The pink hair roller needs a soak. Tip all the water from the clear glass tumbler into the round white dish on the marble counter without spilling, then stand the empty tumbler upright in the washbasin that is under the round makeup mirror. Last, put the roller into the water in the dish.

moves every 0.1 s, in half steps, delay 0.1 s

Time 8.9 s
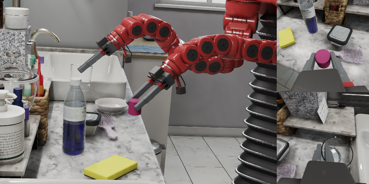C514 R455584643427562470477519595008e538568690 L498596589433563460449500586039e591556635

R566492451467516503500e520548502
R565494454466516501500 L503498503
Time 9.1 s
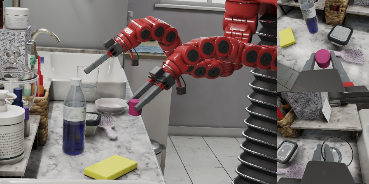C514 R459584640426559468480526595008e540572691 L498596589433563460448500586039e591557635

R562492455466516501500
R561494458468514500500
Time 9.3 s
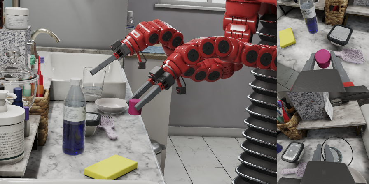C514 R465583636424555466484535592008e542576691 L498596589433563460449500586039e591557635

R556494462472514501500
R547494468477510501500
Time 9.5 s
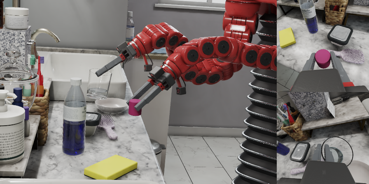C514 R471583631422551464489546588008e545578690 L498597589433563460449500586039e591557635

R531496481486508502500
R516496491
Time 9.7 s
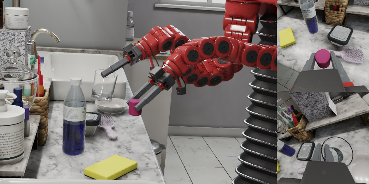C514 R473583629421549464491550586008e547580689 L498596589433563460449500586039e591557635

hold
hold
